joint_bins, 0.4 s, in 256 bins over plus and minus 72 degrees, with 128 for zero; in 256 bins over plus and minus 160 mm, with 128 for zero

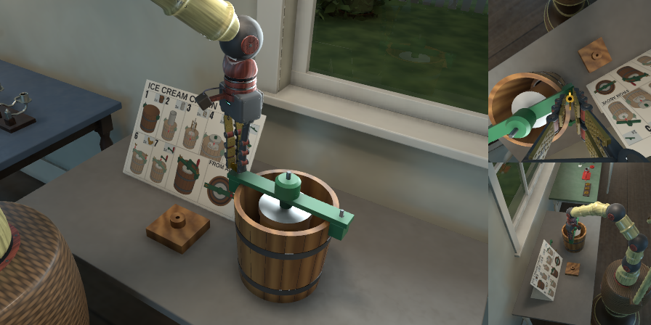R joints 35 2 41 84 1 52 -5, 483 -312 269, 1 1 -100, 51 86 1, 15. Torso joints 201. Base. Camera -210 -704 809, 73 40 -56, 49 -87 2

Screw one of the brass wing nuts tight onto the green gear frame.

128 129 127 129 127 128 211 0 128 128 128 128
